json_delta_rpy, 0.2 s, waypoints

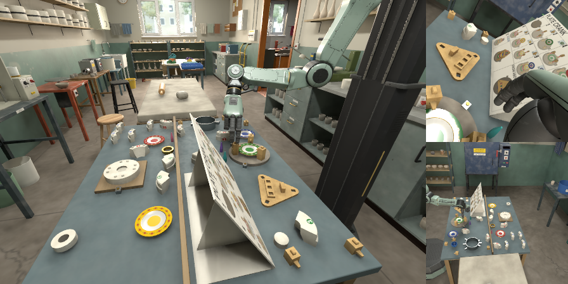R 543 -30 123, 0 0 -100, 35 94 0, 101, tips 19 -4 149, 31 116 150, 8 115 150, -13 48 80. Base. Camera 794 705 501, -17 -86 -48, -98 20 -1

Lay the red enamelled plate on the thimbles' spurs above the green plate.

{"arm": {"position": {"x": 8.4, "y": -8.9, "z": 1.8}, "rotation": {"roll": 0.1, "pitch": -0.2, "yaw": -11.1}, "grip": 1.00, "thumb": {"thumb_x": 0.0, "thumb_y": -8.8, "thumb_z": -1.0}, "index": {"index_x": -1.1, "index_y": 6.0, "index_z": 0.5}, "middle": {"middle_x": 0.0, "middle_y": 9.5, "middle_z": 0.0}, "ring": {"ring_x": 0.0, "ring_y": 0.0, "ring_z": 0.1}}}
